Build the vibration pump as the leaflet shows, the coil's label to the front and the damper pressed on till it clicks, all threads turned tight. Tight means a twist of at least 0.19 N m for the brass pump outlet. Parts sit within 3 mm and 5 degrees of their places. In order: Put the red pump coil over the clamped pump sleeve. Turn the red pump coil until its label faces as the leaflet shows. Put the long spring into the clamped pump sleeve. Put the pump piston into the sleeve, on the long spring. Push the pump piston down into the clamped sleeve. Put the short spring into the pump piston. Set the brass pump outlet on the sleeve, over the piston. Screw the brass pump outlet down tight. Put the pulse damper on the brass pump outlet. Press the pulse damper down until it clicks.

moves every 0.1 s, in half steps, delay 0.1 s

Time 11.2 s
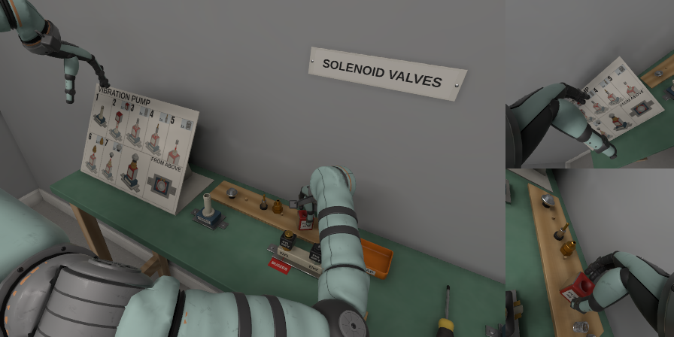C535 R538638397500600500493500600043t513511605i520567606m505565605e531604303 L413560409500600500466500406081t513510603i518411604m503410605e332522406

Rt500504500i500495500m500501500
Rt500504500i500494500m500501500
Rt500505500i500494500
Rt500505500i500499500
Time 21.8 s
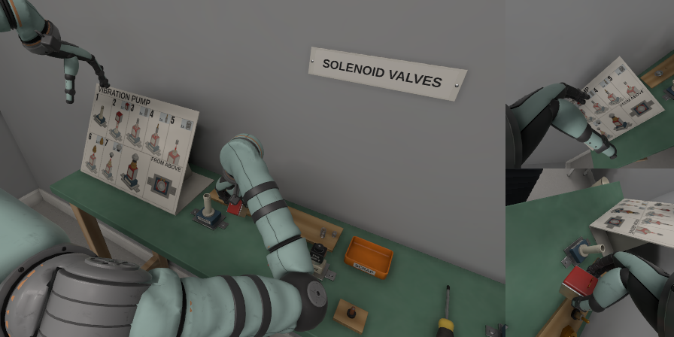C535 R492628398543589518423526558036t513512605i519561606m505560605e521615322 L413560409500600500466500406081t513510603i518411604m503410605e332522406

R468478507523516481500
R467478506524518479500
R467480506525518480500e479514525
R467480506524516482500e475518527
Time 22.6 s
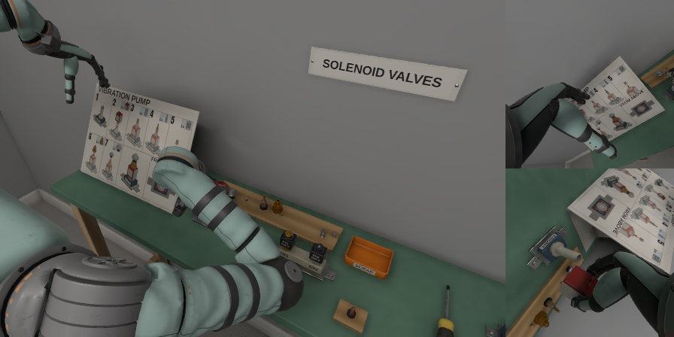C535 R479620403573562530449520584036t514512605i519561606m505560605e512619334 L413560409500600500466500406081t513510603i518411604m503410605e332522406

R465480510524518482500t500527493i499486496m500488496
R468488507524518482500
R474494506524516479500
R480498502523516481500
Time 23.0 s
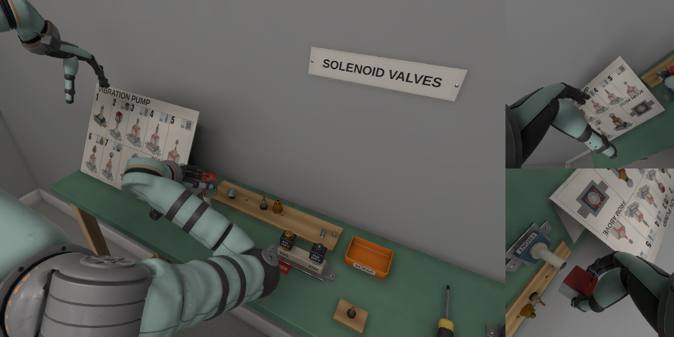C535 R472617405585544529464510593036t514512605i520561605m506560605e503623341 L413560409500600500466500406081t513510603i518411604m503410605e332522406

R488502500521514484500
R493506500517512487500
R497506498511508488500
R498504496507504492500
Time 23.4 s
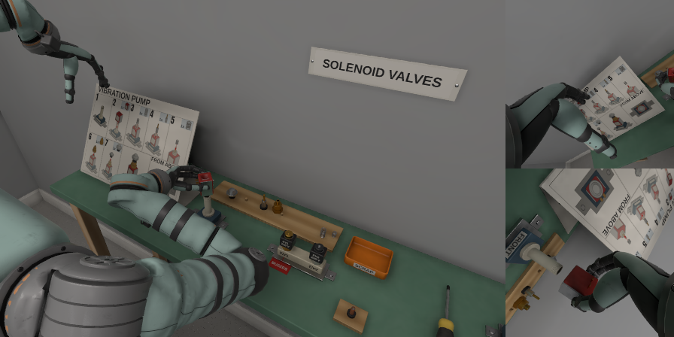C535 R471618406592531525473501596036t513512604i520560605m506560605e499625342 L413560409500600500466500406081t513510603i518411604m503410605e332522406

R499500497
hold
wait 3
R501496498
R502498497500502500500
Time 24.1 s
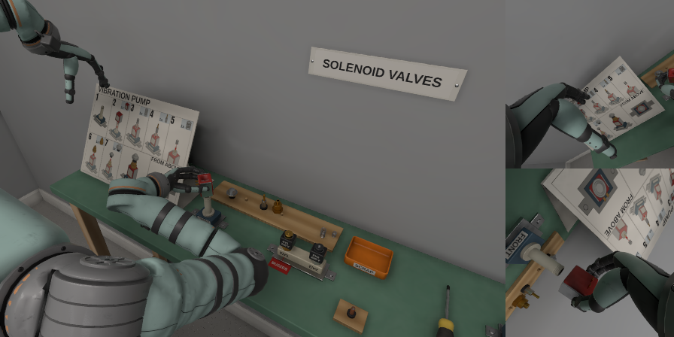C535 R471619406592530525474500596036t513512604i520560605m506560605e499625342 L413560409500600500466500406081t513510603i518411604m503410605e332522406

hold
hold
hold
R499498497
R498502499499500502500
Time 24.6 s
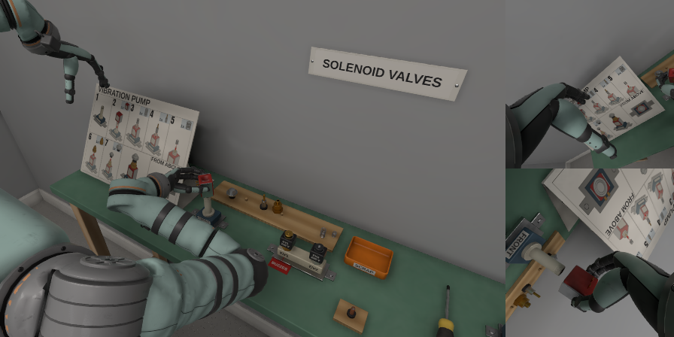C535 R471619406592530524474500597036t513512604i520560605m506560605e499625342 L413560409500600500466500406081t513510603i518411604m503410605e332522406

R497506501498500503500
R498506499t499527494
R499506497
R499508497
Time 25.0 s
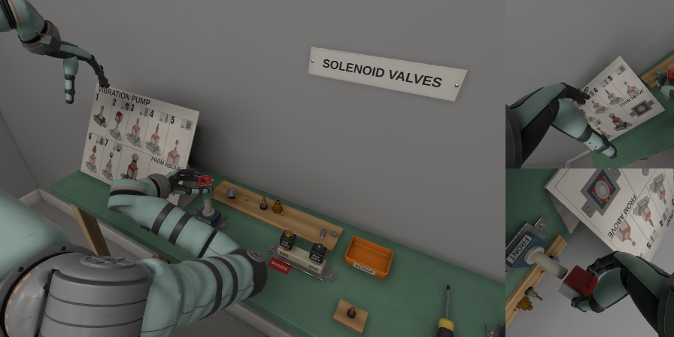C535 R471621406592532524474501597036t512512605i520560605m506560605e499626342 L413560409500600500466500406081t513510603i518411604m503410605e332522406

R499508497
R499506497
R499506497
R500510496
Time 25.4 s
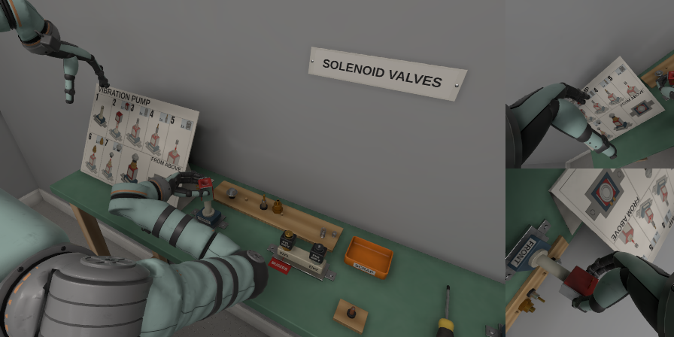C535 R471624406592531524474501597036t512512605i520560605m505560605e499626341 L413560410500600500466500406081t513510603i518411604m503410605e332522406

R500508496e507494500
R500506496
R500506496
R500508496
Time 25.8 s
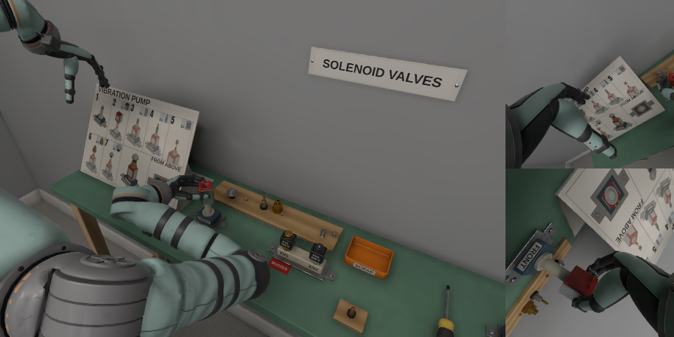C535 R471626406592531524474501597036t512512605i520561605m505561605e500626341 L413560410500600500466500406081t513510603i518411604m503410605e332522406

R500508496
R500508496
R500508496t502527493
R500506496
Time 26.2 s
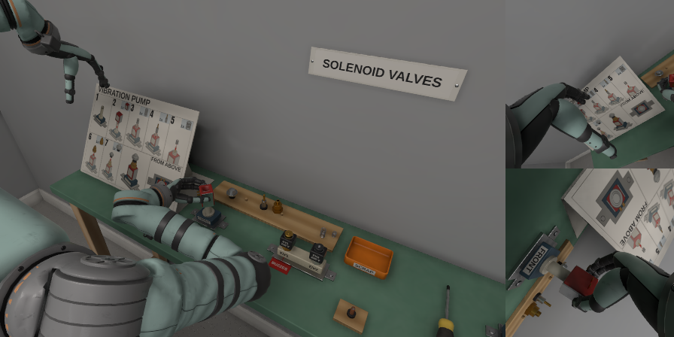C535 R471629406592531524474501597036t512512605i520561605m506561605e500626340 L413560410500600500466500406081t513510603i518411604m503410605e332522406

R499506497
R499508497
R500508496
R499506497
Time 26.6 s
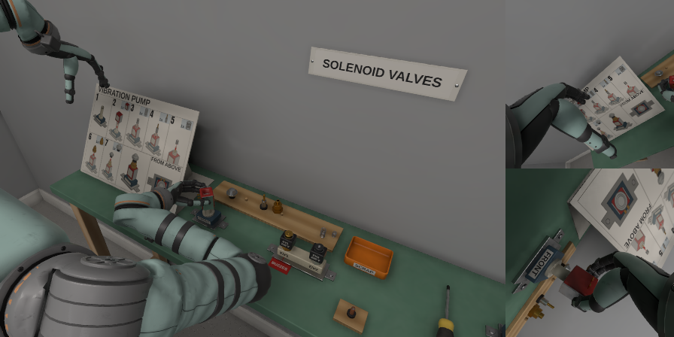C535 R471631406592531524474501597036t513512605i520561605m506561605e501626340 L413560409500600500466500406081t513510603i518411604m503410605e332522406

R499506497
R499506497
R499508497
R499508497
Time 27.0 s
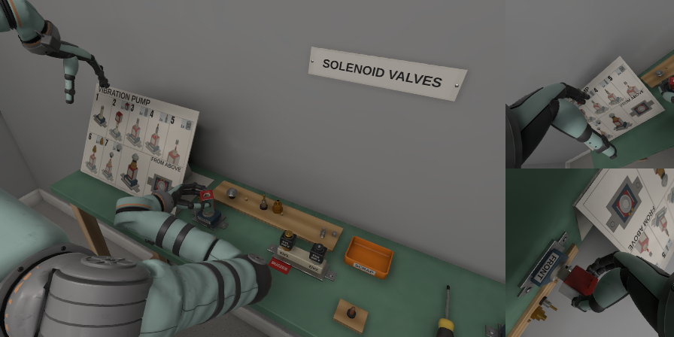C535 R471634406592531524474501597036t513512604i520561605m506561605e501627339 L413560409500600500466500406081t513510603i518411604m503410605e332522406

R499506497
R499506497
R499506497
R499506497e503494502
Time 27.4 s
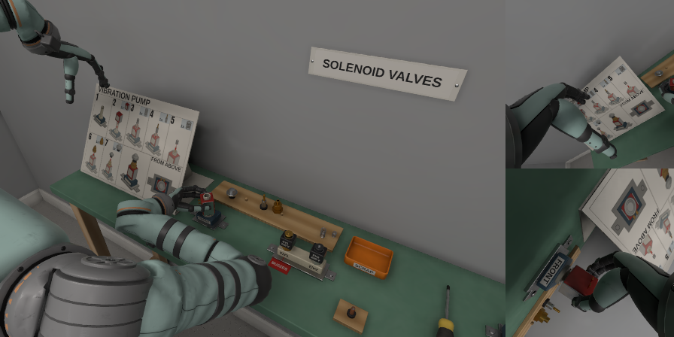C535 R471636406592532524474501597036t513512604i520561605m506561605e501627339 L413560409500600500466500406081t513510603i518411604m503410605e332522406

R499504497e505494503
R499500497
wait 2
R499498497t500515498i500492499m499492498
Rt500501500i500499500m500499500
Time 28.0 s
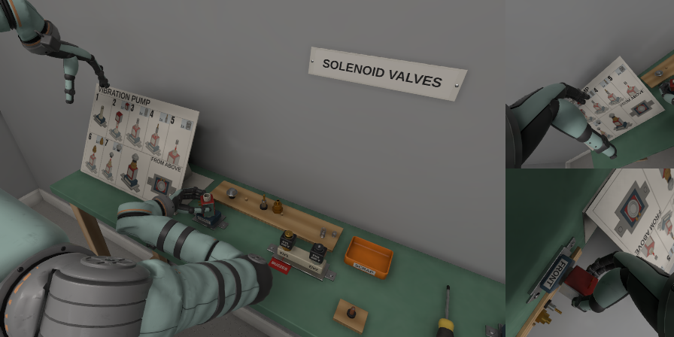C535 R471637406592531524474501597036t513512604i520561605m506561605e501626339 L413560409500600500466500406081t513510603i518411604m503410605e332522406

R499498497500502500500t500499500i500501500m500501500
R500498496499502502500t500499500i500501500m500501500
R502494497496500516500t500499500i500502500m500502500
R502490497493500528500t500498500i500502500m500502500
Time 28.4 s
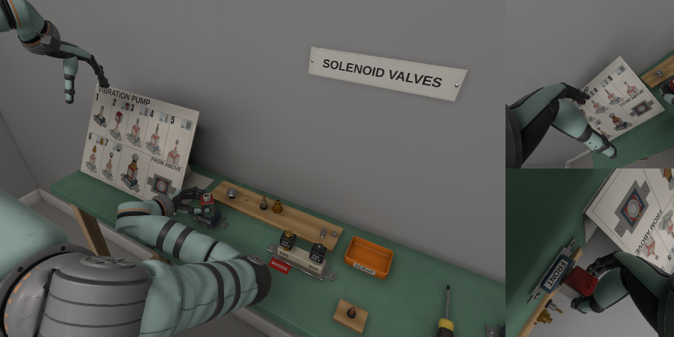C535 R471637406590536523475501597041t513510605i520563606m505563606e501627339 L413560409500600500466500406081t513510603i518411604m503410605e332522406

R504488498492500534500t500494500i500508500m500509500
R504490498492500534500t500493500i500511500m500511500
R504490498492500534500t500496500e511496493
R504490498492500534500
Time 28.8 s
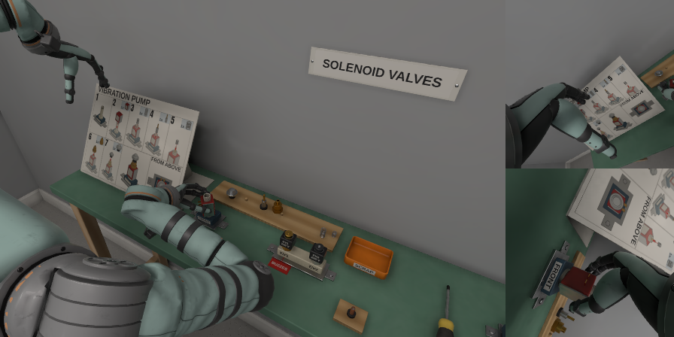C535 R471636406578560520475501597057t513504605i520574606m505574606e503627336 L413560409500600500466500406081t513510603i518411604m503410605e332522406

R503488499492500534500
R505490499492500534500
R505490499491500536500
R505490499491500536500
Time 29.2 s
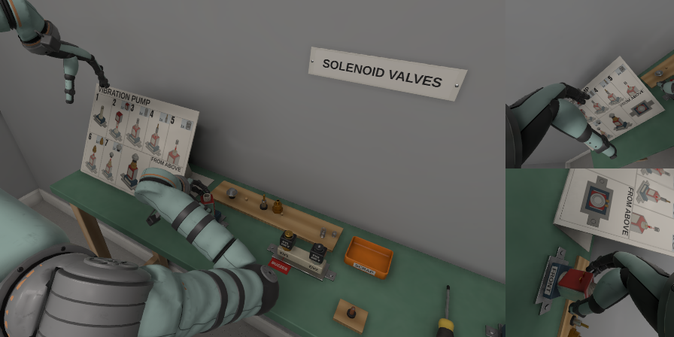C535 R471635406558580515474501597059t512504605i520575606m505575606e504627334 L413560409500600500466500406081t513510603i518411604m503410605e332522406

R505492499492500534500
R504492498492500534500
R504492498492500534500
R505492499492500534500
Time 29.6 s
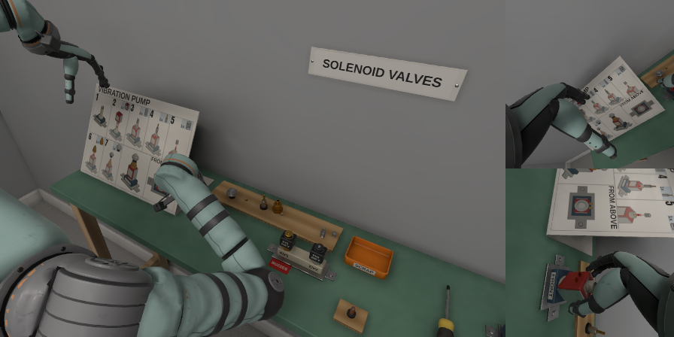C535 R472635406535593509474501597059t512504605i520575606m505575606e507627332 L413560409500600500466500406081t513510603i518411604m503410605e332522406

R505492499492500534500
R505492499492500534500
R505492499492500534500
R505494499491494532500
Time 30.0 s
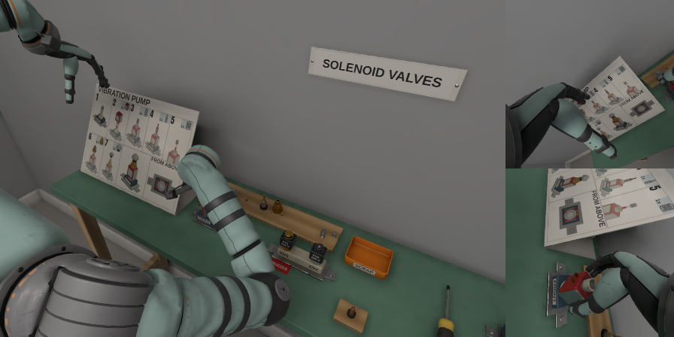C535 R472634405509600502474500597059t513504605i520575606m505575606e509627329 L413560409500600500466500406081t513510603i518411604m503410605e332522406

R503496499494458519500
R500496500497418505500e508486507
R500496500500400500500
R500498500500396500500e499474538
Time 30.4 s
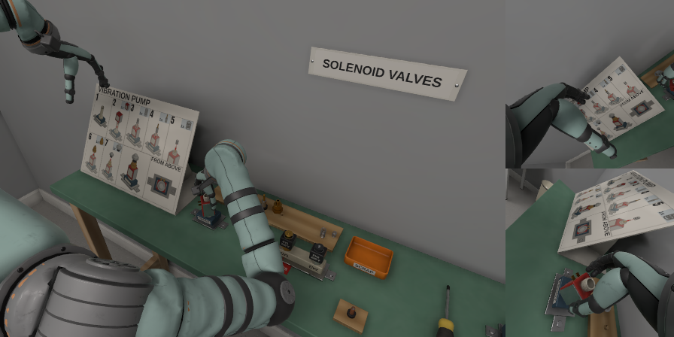C535 R472633406500600500430501571059t512504605i520575606m505575606e511624330 L413560409500600500466500406081t513510603i518411604m503410605e332522406

R500496500500396500500
R498496499500396500500
R499496497500398500500e484450560
R498496496500406500500
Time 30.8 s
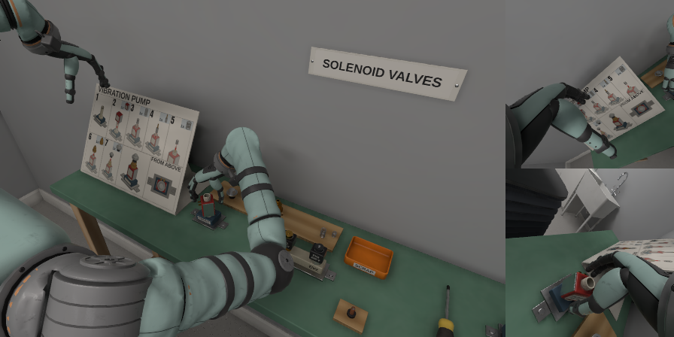C535 R473634406500600500400500500059t512504605i520575606m505575606e509615342 L413560409500600500466500406081t513510603i518411604m503410605e332522406

R497496498502442501500
R498496499500480500500
hold
R500496496
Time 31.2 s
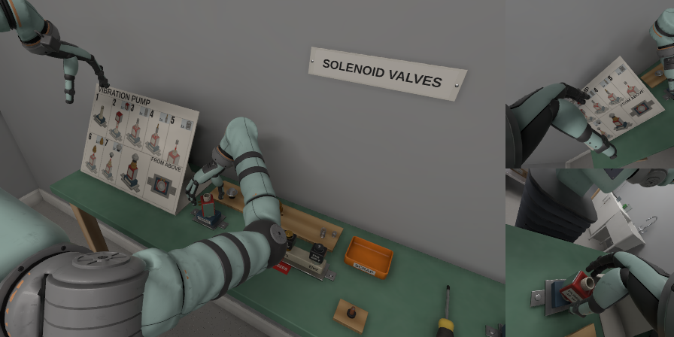C535 R472633406500600500403500474059t512504605i520575606m505575606e507610347 L413560409500600500466500406081t513510603i518411604m503410605e332522406

Rt500502500i500499500m500497500
Rt500505500i500497500m500495500
R501498498
Rt500504500i500496500m500495500
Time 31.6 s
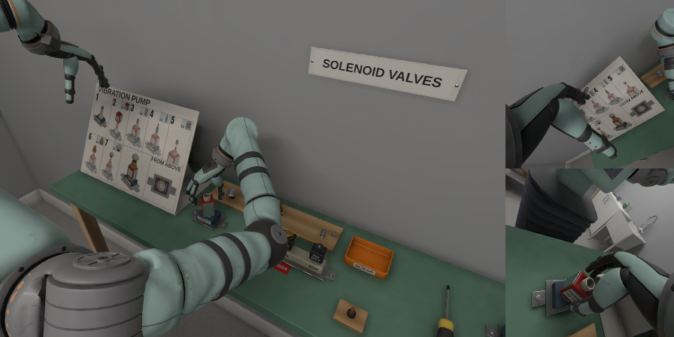C535 R473633406500600500403500475052t513507605i520573606m505571606e508610347 L413560409500600500466500406081t513510603i518411604m503410605e332522406

Rt500504500i500497500m500494500
Rt500504500i500496500m500494500
R499496497500502500500t500504500i500496500m500494500
Rt500504500i500496500m500499500
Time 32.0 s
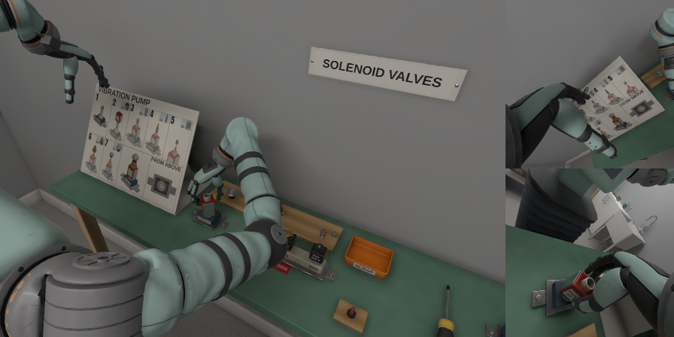C535 R472633406500600500403500475043t513511605i520568606m505566606e508610347 L413560409500600500466500406081t513510603i518411604m503410605e332522406

Rt500504500i500495500m500500499
Rt500504500i500495500
R501498498500508500500t500504500i500494500
R499498497500546500500t500504500i500498500
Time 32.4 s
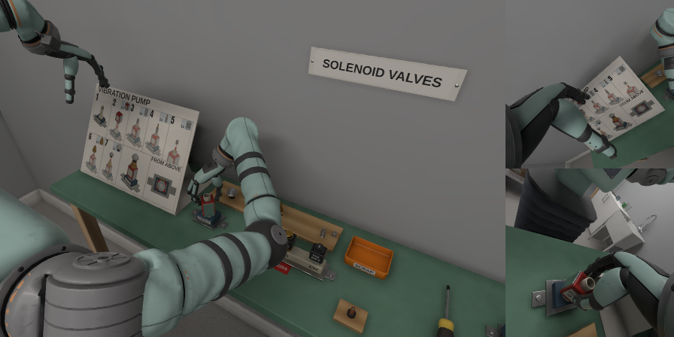C535 R473633406500600500403500476037t513515605i520564606m505567605e508610347 L413560409500600500466500406081t513510603i518411604m503410605e332522406

R499498497501586498500t500504500e512552447
R502496497503606499500t500501500i500497500
R502498497502608501500t501507498i499494498m500496499e509550440
R499498497502608501500t502513497i499490498m500493499
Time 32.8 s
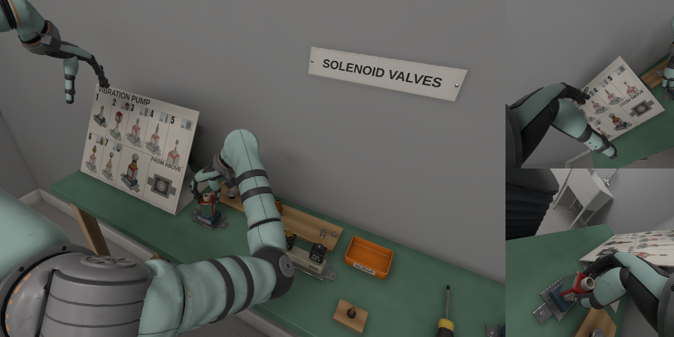C535 R473633406501600500413501549034t512518605i521563606m505566605e511621334 L413560409500600500466500406081t513510603i518411604m503410605e332522406

R499498497500608500500t502517495i498488497m500491498e502530460
R499496497500608500500m500493498
R499496497502608501500t502517496m500493498e492512493
R499498497502608501500i499487497
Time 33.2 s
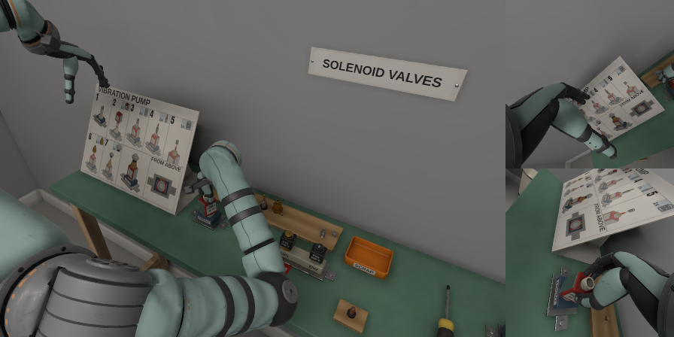C535 R473633406501600500467501594032t512519604i520563606m505564605e511625328 L413560409500600500466500406081t513510603i518411604m503410605e332522406

R499496497500608500500e476502534
R498496499500606500500
R498498499500600500500
R498496499500562500500
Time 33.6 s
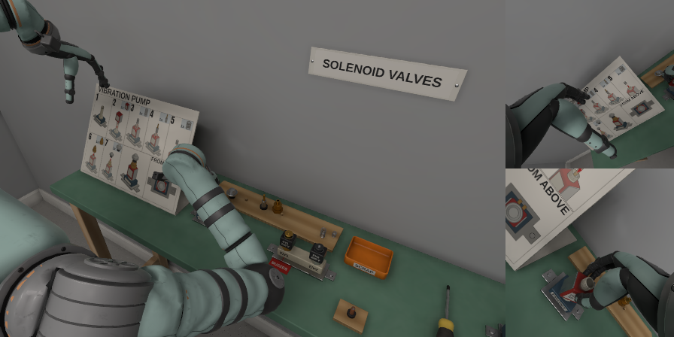C535 R473634405499600500553500585032t512519604i521562606m506564605e504626337 L413560409500600500466500406081t513510603i518411604m503410605e332522406

R498496499501522498500
hold
hold
R499496497497512501500e505484512
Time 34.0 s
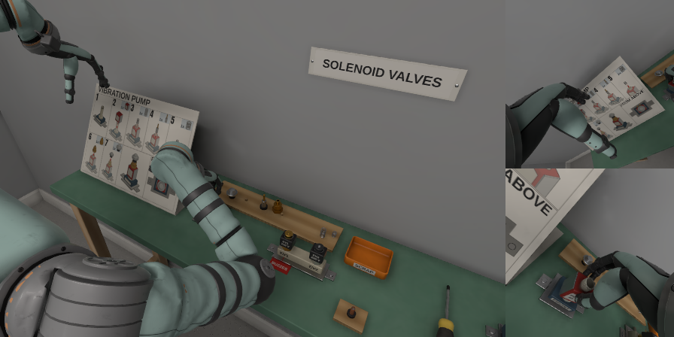C535 R472633406500600501561499579032t512519604i521562605m506564605e502626339 L413560409500600500466500406081t513510603i518411604m503410605e332522406

R499496497500522500500e514466520
R499496497500516500500
R499496497500506500500
hold
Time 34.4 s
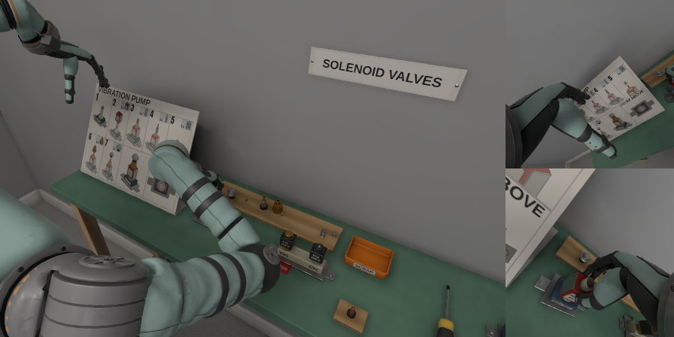C535 R472633406500600500570500572032t511519604i521562605m506564605e505621341 L413560409500600500466500406081t513510603i518411604m503410605e332522406

R499496497
Rt503513497i499491498m499495499
Rt501505500i500497500m500498500
Rt500499500i500501500m500501500e508488502
Rt500499500i500502500m500501500
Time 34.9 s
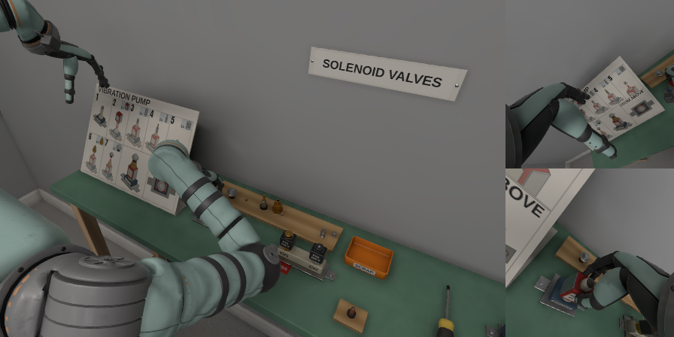C535 R472633406500600500570500572033t511518605i521562606m506565605e506620342 L413560409500600500466500406081t513510603i518411604m503410605e332522406

R499496497500502500500t500498500i500503500m500502500e511482504
Rt500498500i500503500m500502500e513480505
R499492497t500493500i500506500m500505500e511478504
R499474497t501493500m500505500e519458511
